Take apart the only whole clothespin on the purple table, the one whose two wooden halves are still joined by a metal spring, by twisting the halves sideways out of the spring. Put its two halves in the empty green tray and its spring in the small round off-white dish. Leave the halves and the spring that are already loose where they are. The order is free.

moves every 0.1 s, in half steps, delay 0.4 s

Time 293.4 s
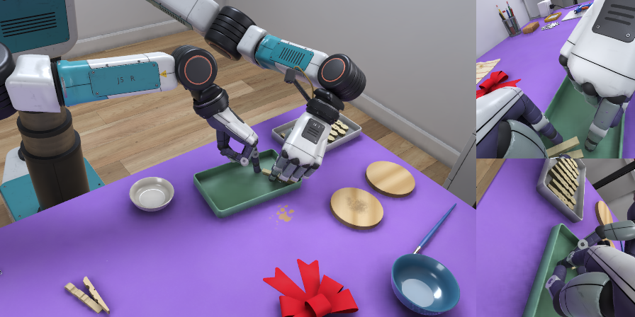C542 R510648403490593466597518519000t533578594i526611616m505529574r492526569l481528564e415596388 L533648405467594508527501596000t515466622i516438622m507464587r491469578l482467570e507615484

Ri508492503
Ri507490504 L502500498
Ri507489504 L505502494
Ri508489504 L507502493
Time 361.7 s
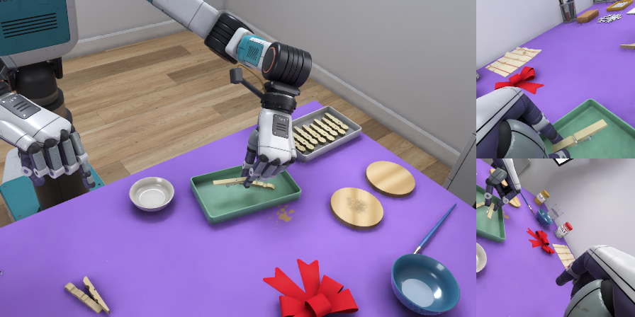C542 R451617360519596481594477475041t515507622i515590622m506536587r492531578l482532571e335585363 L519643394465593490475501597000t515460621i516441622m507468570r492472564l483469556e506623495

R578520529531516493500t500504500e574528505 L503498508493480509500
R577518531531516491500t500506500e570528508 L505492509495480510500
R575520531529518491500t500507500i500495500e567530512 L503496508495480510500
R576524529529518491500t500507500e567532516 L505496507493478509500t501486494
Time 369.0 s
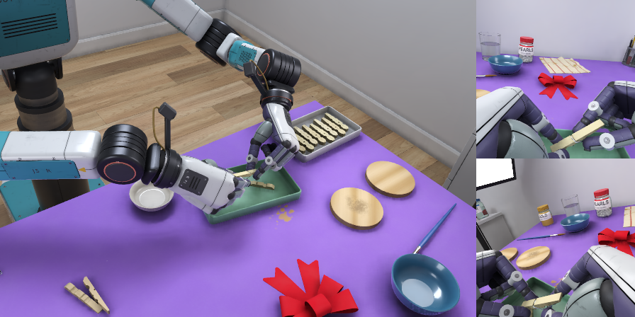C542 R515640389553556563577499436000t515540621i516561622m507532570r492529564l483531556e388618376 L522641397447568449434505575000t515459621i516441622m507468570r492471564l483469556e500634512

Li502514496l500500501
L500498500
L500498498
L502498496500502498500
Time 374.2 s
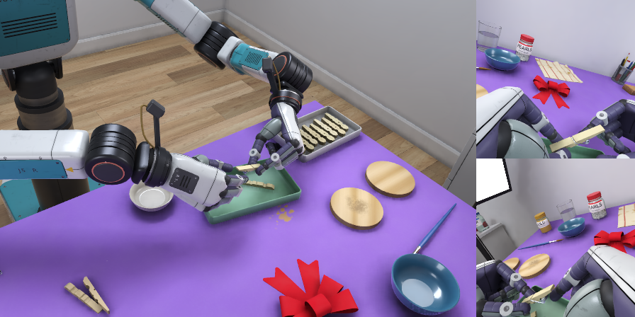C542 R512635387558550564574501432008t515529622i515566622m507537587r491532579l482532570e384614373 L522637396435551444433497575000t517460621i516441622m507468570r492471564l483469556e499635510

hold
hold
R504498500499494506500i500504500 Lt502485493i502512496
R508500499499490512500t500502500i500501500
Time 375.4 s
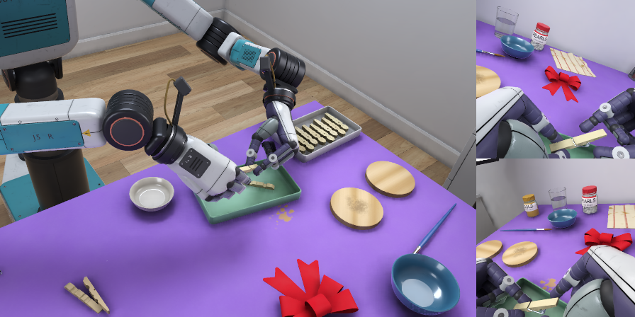C542 R513634387545569556572509431007t515531622i515568623m507537587r491532579l482532570e391605373 L521638396436551443428486568000t515460621i516442622m507468570r492471564l483469556e500634513

Rt500504499i500496499m500500499r500500499l501500500
Rt500499501i500499500m500501500r500500499l500500501 Lt503487495i502514496
Rt500501500r500500499
R498500502498504500500t500502501i500501500m500500501
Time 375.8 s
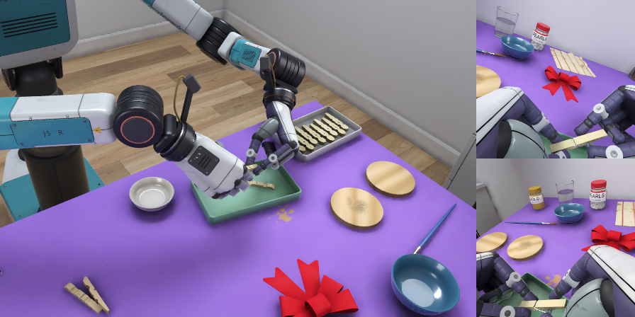C542 R515634389539572558574513434001t515534621i516564622m507536586r491531578l482532570e395603374 L521638396436551443428486568000t515460621i516441622m507468570r492471564l483469556e500633513

R496502504496508498500t500504500i500497499
Rt500504500i500498500
Rt500504500i500502500
Rt500504500
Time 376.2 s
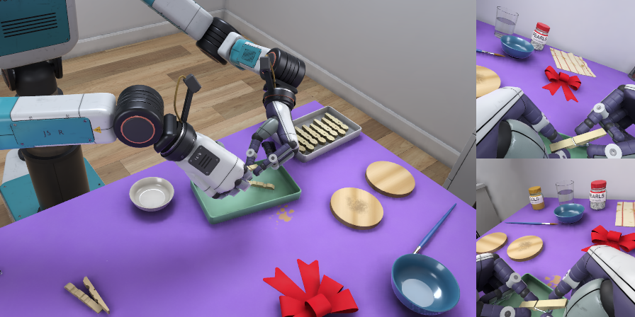C542 R515634389540572557574512434002t515533622i516564622m507537586r491531578l482532570e395603374 L521638396436551443428486568000t516460621i516441622m507468570r492471564l483469556e500633513

Rt500504500i500499500
Rt500504500i501496499
R500498500t500500499i501495499
Rt500503499i500498500l501501500
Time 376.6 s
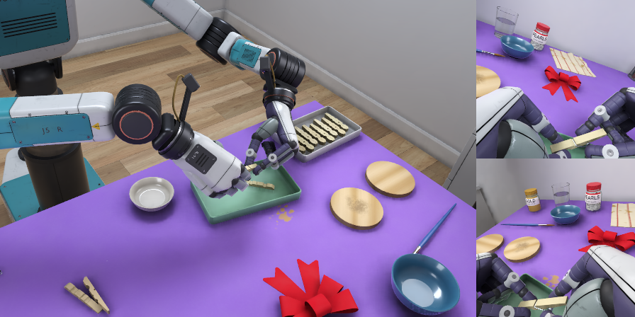C542 R514635389542572555572511431000t515537622i516563622m507536587r491531578l481532571e394603374 L521638396436551443428486568000t516461622i516442621m507468570r492471564l483469556e500633513

Rt501509496i501495499m500499497r500499498l501500498
Rt501514495i501490498m500498496r500499496l502499496 Lt502485493i502512496
Rt501513495i501489498m500498496r500499496l502499496
Ri501489497m500498496r500499496l502500496
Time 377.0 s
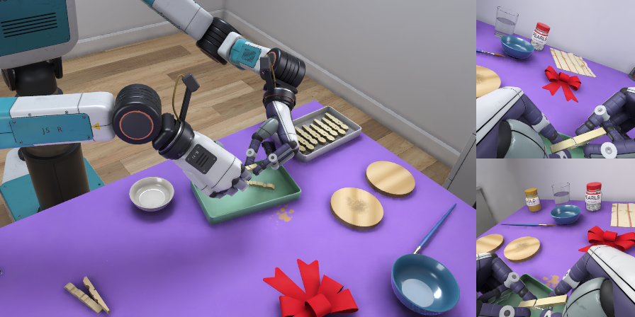C542 R514635389542572555572511431000t515538623i516562622m507536587r491531578l481532571e394603374 L521638396436551443428486568000t516461622i516442621m507468570r492471564l483469556e500633513

Ri502489497m500498496r500499496l502500496
Rt501513495m500498496r500499496l501499496 Lt501487495i502514496
Rm500498496r500499496l501499496
Rm500498496r500499496l501499496 Lt501490496i501511497
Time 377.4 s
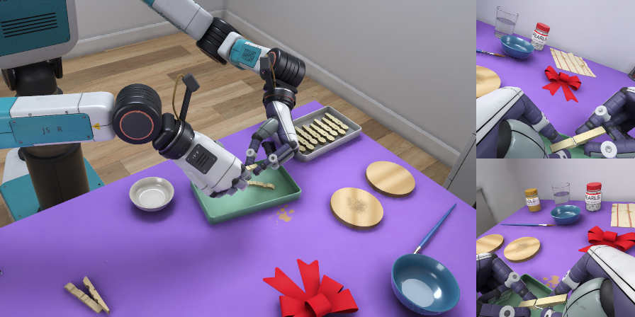C542 R515635389542572555572511431000t516540622i516561622m506536585r491530575l482531567e394603374 L521638396436551443428486568000t516460621i516441622m507468570r492471564l483469556e500633513

Rm500499496r500499496 Lt501496499i501503499r500500499
Rm500499496r500499496l500500498 Lt501500500i500499500r500500501l501500500
Rm500499496r500500496 Li500499500r499500500l499500500
Rm501499496r500500496l500501499 Lt501500499i500499500r500500499l499500500
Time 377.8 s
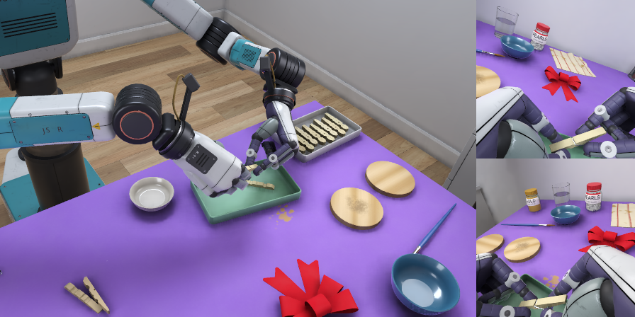C542 R515635389542572555572511431000t515539622i516561622m506534582r492529571l483530562e394603374 L521638396436551443428486568000t516460621i516441622m507468570r492471564l483469556e500633513

Rm501499496l500501499 Lt500501499i500499500r500500499l500500501
Rm500499496r500500497 Lt500502499i500498500l501500500
Rm500499496 Lt500502500
Rm500499496r500501497 Lm500500501r500500501l501500501
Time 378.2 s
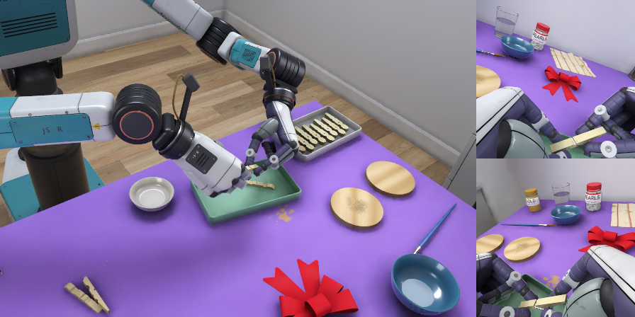C542 R515635389542572555572511431000t515540622i516561622m506534578r492528567l483530558e394603374 L521638396436551443428486568000t516461622i516439622m507468570r492471564l483469556e500633513

Lt499505501i499496501m500500503r499499505l500501505
Rt502512495m500500497 Lt499507501i499496501m500498511r499500506l500500509
Lm500499508l500500506
Lt500504500m499497511r500500506l500498509
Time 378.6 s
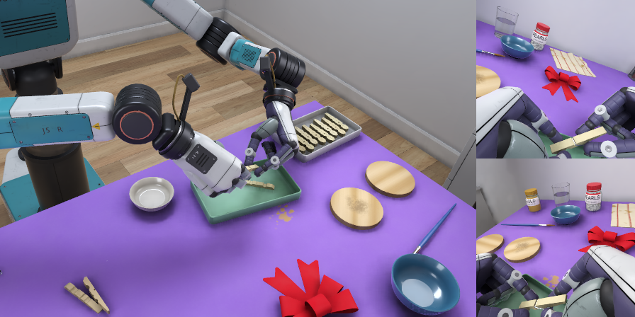C542 R515635389542572555572511431000t515540622i516561622m507533574r492528565l483531557e394603374 L521638396436551443428486568000t516463621i516437622m507468570r492471564l483469556e500633513

L502496502m499498507r500500505
L507490507502500496500i500501500m500497507
L513484511509502493500m500499503r500499503
L509482507515502485500m500499502l500499502
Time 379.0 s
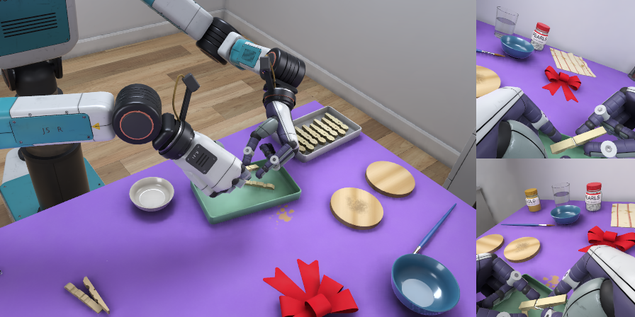C542 R515635389542572555572511431000t515540622i516561622m507532571r492529564l483531556e394603374 L521638396436551443428486568003t515468622i515433623m507467576r492471569l482470562e500633513

L502482500522502478500l500499502
L498482496526504474500r499499501
L496482496527504472500
L496486496525504472500
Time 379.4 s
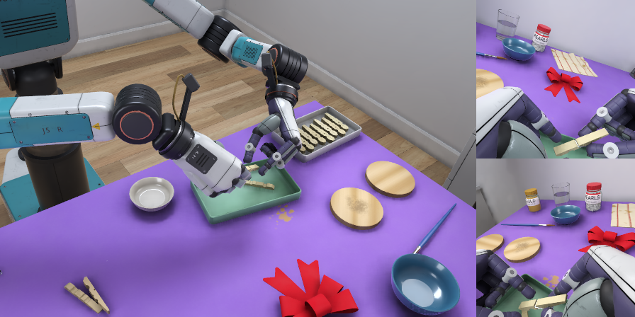C542 R515635389542572555572511431000t515540622i516562622m507533570r492529564l483531556e394603374 L523636398437555445428486568007t515470622i515434623m506464586r492470576l482468569e501632513

L497486494524504474500
L497484494526504474500
L497486494524504476500
L496492496515502485500
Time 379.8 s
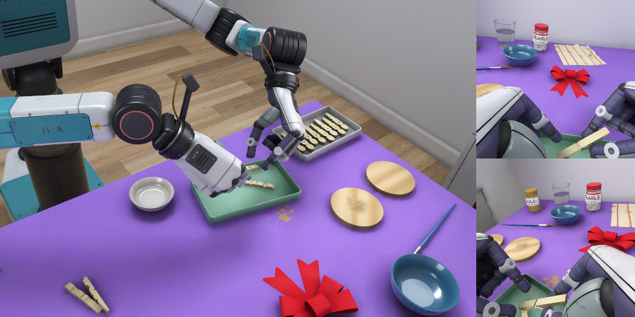C542 R515635389542572555572511431000t515540622i516562622m507533570r492529564l483531556e394603374 L523633398448574458427487567007t515471622i515434623m506464586r491469578l481468570e506624509

hold
hold
L500498502
hold
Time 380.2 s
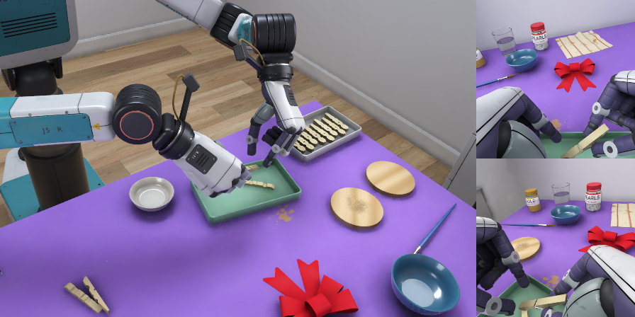C542 R515635389542572555572511431000t515540622i516562622m507533570r492529564l483531556e394603374 L523631397463589475426489567007t515471622i515434623m506464586r491469578l481468570e509618501

Lt500505501i500494500m500498504
Lt499516503i502482501m499488519
Lt500528502i504474499m498466533
Rt503512495 Lt500529500i507471497m500447531
Lt500525498i506479496m501450518
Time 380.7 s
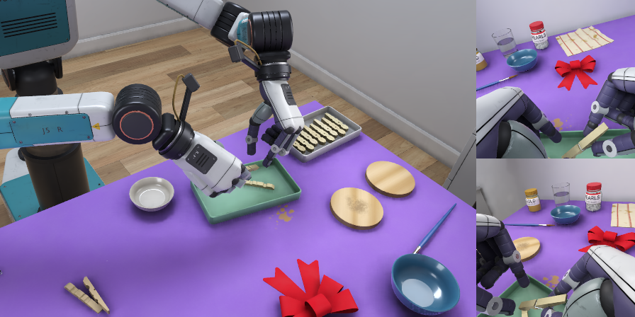C542 R515635389542572555572511431000t515540622i516562622m507533570r492529564l483531556e394603374 L523631397465591477426488567007t515471622i515434623m506464586r491469578l481468570e509617500

Li505488497m501463505
Lm501480499
hold
Lt500499499i500502500m500500499
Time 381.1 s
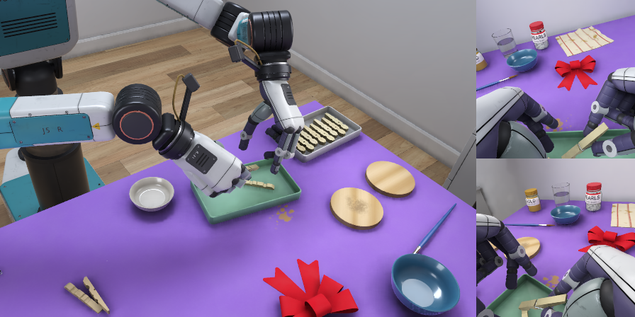C542 R515635389542572555572511431000t515540622i516562622m507533570r492529564l483531556e394603374 L523631397465591477426488567059t515495624i519409622m505433619r491469578l481468570e509617500

Lt500495500i500505502m500506500
L498500500t500492500i500508502m500510500
Lt500490500i500508502m500511500
Lt500489500i500507502m500511500
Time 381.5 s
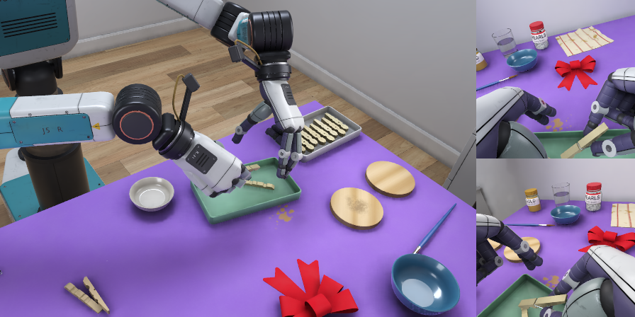C542 R515635389542572555572511431000t517540622i516562622m507533570r492529564l483531556e394603374 L523631397465591477426488567093t515510622i524397619m506396623r491469578l481468570e509617500

Lt500489500i500507502m500511500
Lt500489500i500509501m500511500
Lt500491500i500510501m500511500
Lt500493500i500511500m500511500
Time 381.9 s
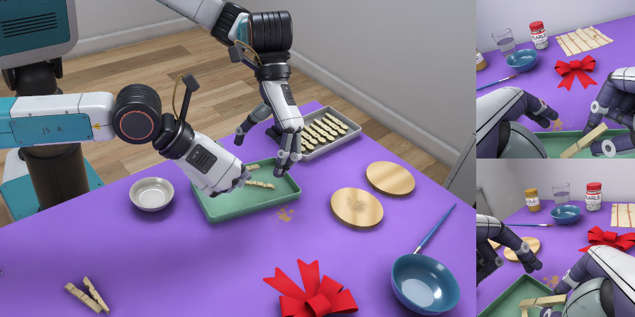C542 R515635389542572555572511431000t517540622i516562622m507533570r492529564l483531556e394603374 L523631397465591477426488567085t515504622i524403621m506403623r491469578l481468570e509618500

Lt500495500i500511500m500511500
Lt500495500i500509500m500512500
Lt500494500i500509500m500505500
Lt500493500m500505500
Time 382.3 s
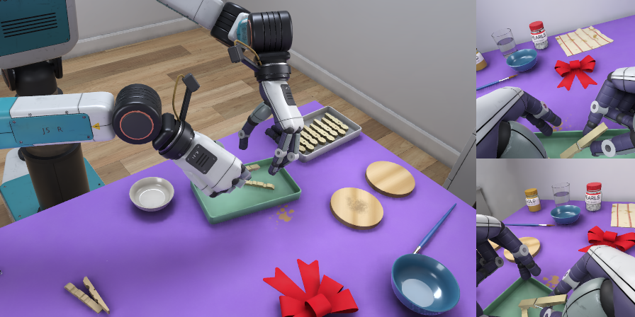C542 R515635389542572555572511431000t517540622i516562622m507533570r492529564l483531556e394603374 L523631397465591477426488567057t515489622i524415623m506419623r491469578l481468570e509618500

Rt500511495 Lt500492500i500507500
Lt500492500
hold
Lt500498499i500502500m500501500
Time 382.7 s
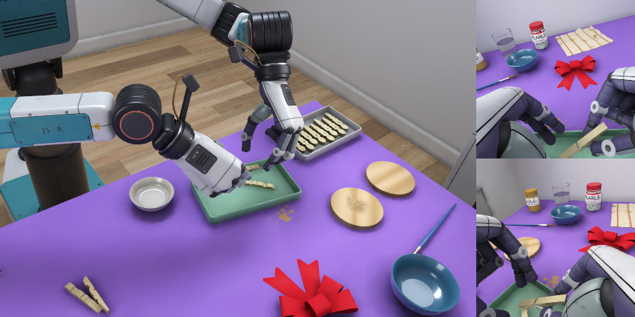C542 R515635389542572555572511431000t517540622i516562622m507533570r492529564l483531556e394603374 L523631397465591477426488567038t515482622i524427623m506432623r491469578l481468570e509618500

Lt500497500i500500499m501500500
Lt500498500
Rt502511496 Li500499500m500499500
L500500500
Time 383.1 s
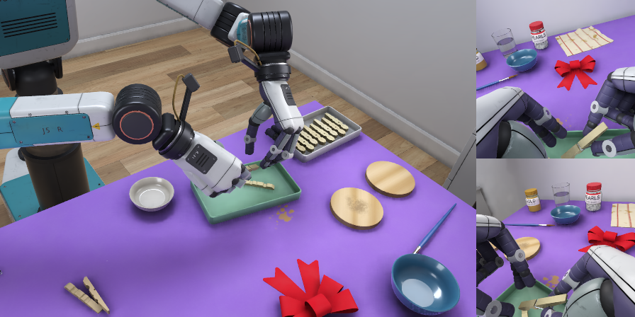C542 R515635389542572555572511431000t515540621i516562622m507533570r492529564l483531556e394603374 L523631397465591477426488567025t515474623i524434623m506434623r491469578l481468570e509618500

hold
L498500500
L498500500
L498500500
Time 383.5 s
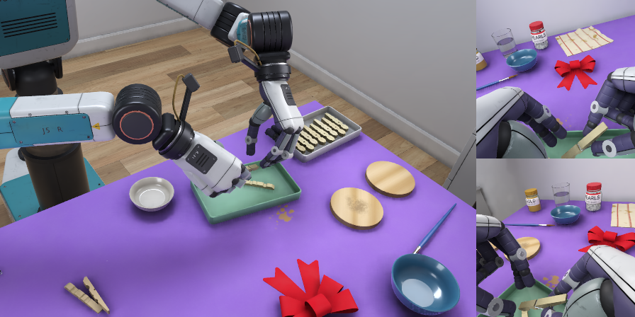C542 R515635389542572555572511431000t515540621i516562622m507533570r492529564l483531556e394603374 L523631397465591477426488567022t515471622i524434622m507434623r491469578l481468570e509618500

L498502500
hold
hold
hold
L498500500
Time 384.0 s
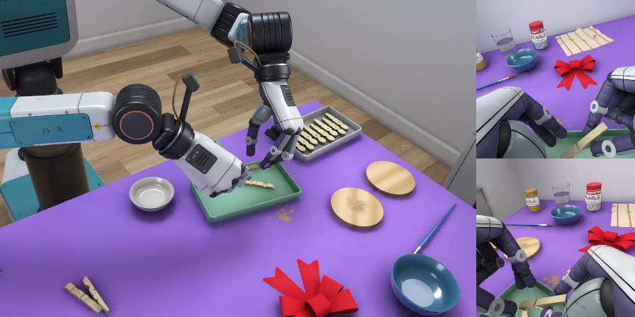C542 R515635389542572555572511431000t516540622i516561622m507533570r492529564l483531556e394603374 L523632397465591477426488567023t515471622i524433623m506433623r491469578l481468570e509618500

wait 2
L500500500
L500502500
hold
L498500502
L498500502
L498500500
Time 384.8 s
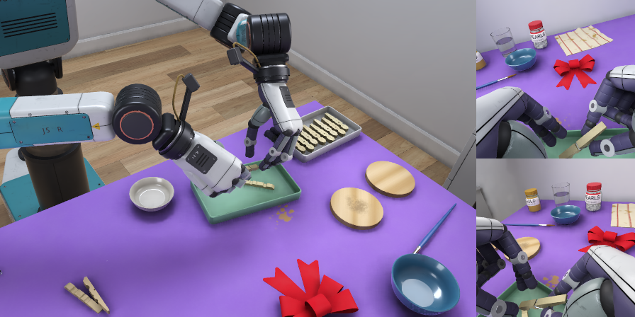C542 R515635389542572555572511431000t516540622i516561622m507533570r492529564l483531556e394603374 L523632397465591477426488567023t515471622i524433623m506433623r491469578l481468570e509618500

hold
hold
hold
L498506500
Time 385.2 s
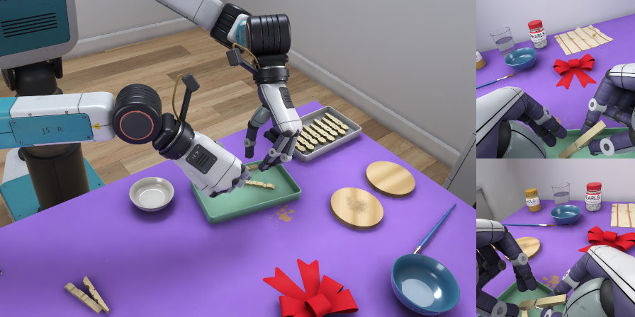C542 R515635389542572555572511431000t516540622i516561622m507533570r492529564l483531556e394603374 L523633397465591477426488567023t515471622i524433623m506433623r491469578l481468570e509618500

L494514497500502500500
L492516495502502502500
L494514495
L496508498
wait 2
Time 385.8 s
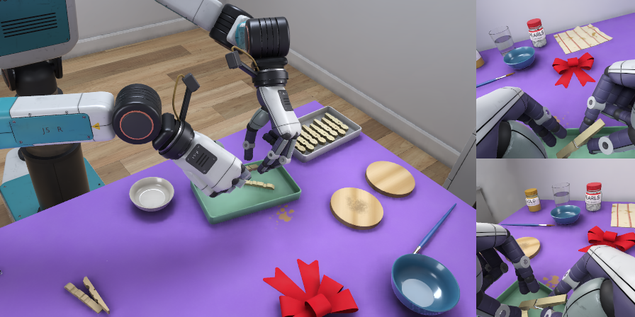C542 R515635389542572555572511431000t516540622i516561622m507533570r492529564l483531556e394603374 L522634396465591477427488567023t515471622i524433623m506433623r491469578l481468570e509619500

Lt500497500i500503500m500502500
Lt500494500i500506499m500505500
Li500506499
Lt500495500i500505499m500505500
Lt500495500i500502500m500505500
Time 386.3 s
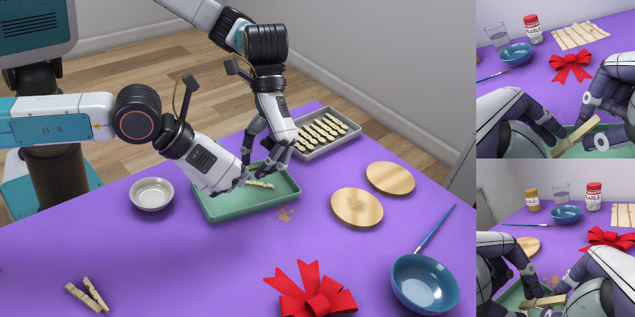C542 R515635389542572555572511431000t516540622i516561622m507533570r492529564l483531556e394603374 L521637396464591478427487567023t515471622i524433623m506433623r491469578l481468570e508620500

Lt500495500m500505500
Lt500495500i500501500m500505500
Lt500500499i500503499m500500499
Rt503511496 Li500505499m500500499
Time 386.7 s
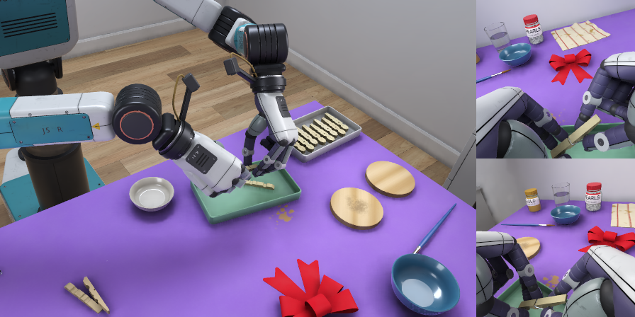C542 R515635389542572555572511431000t516540622i516561622m507533570r492529564l483531556e394603374 L521637396464591478427487567011t515465622i524440622m506439623r491469578l481468570e508620500

Lt500496498i499500500m500503499
Lt502482494i498505499m499510497r500500498l501500499
Lt504470486i497512496m499515493r500501496l502501496
Lt505464480i497518494m498520490
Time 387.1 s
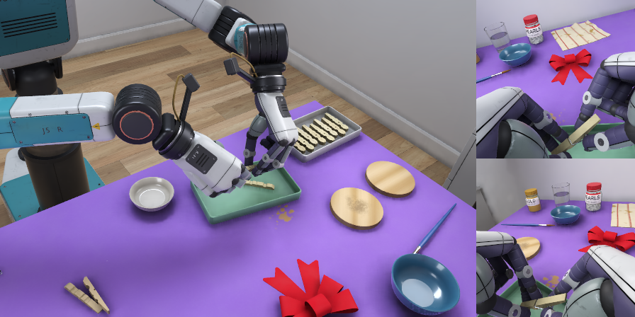C542 R515635389542572555572511431000t516540622i516561622m507533570r492529564l483531556e394603374 L521637396464591478427487567007t515463623i524441622m506442624r491469578l481468570e508620500

Lt505466480m498520489r500501496l502501496
Lr500501496l502501496
Lr500501496l501501496
Li496515494r500501496l501501496
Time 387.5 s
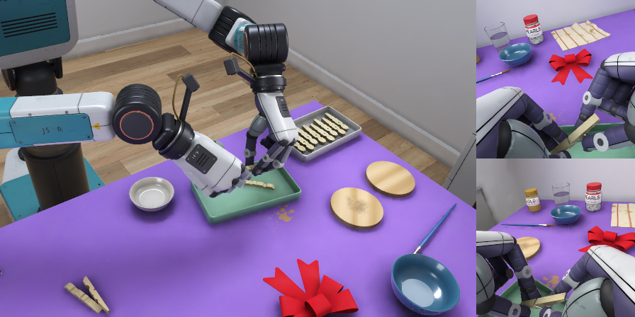C542 R515635389542572555572511431000t517540622i516561622m507533570r492529564l483531556e394603374 L521637396464591478427487567004t515461622i523442622m506442623r491469577l482468569e508620500

Lr500501496l501500496
Lr500501496
Lr500501496l500500498
Lr500500496l500500498
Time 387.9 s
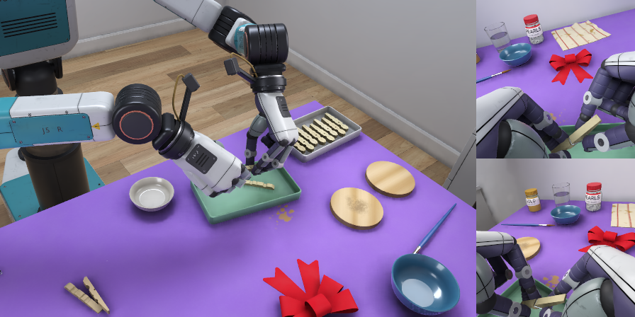C542 R514635389542572555572511431000t517539622i516561622m507533570r492529564l483531556e394603374 L522637396464591478427487567003t515461622i524443622m508443623r491470573l483469563e508620500

Lr500500496
Rt500512496
Lm496520488r500500497
hold
hold
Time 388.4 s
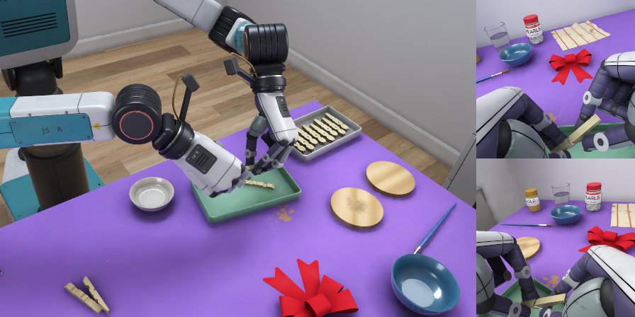C542 R515635389542572555572511431000t517539622i516561622m507533570r492529564l483531556e394603374 L521637396464591478427487567003t515461622i522443622m508443623r492472567l483470558e508620500

Rt502508497i501492498
Rt501506498i500494499r500500499
Rt501505498i500496499m500500502r499500501l501500503
Rt500504498i500496499m500500504r499500503l501500505
